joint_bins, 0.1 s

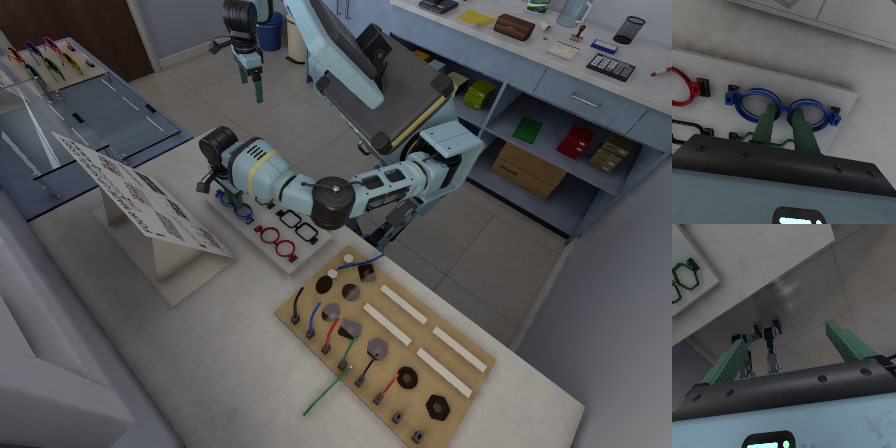R joints 22 132 40 117 134 -86 46, 401 -278 204, 0 0 -100, 0 -100 0, 110. L joints 130 5 -83 68 -90 98 80, 587 -9 43, 0 0 -100, 28 -96 0, 25. Torso joints 252. Base. Camera 702 662 793, -35 -49 -80, -85 52 6

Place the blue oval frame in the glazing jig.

128 128 128 128 128 128 128 255 127 128 127 128 127 127 128 45 128 128 128 128
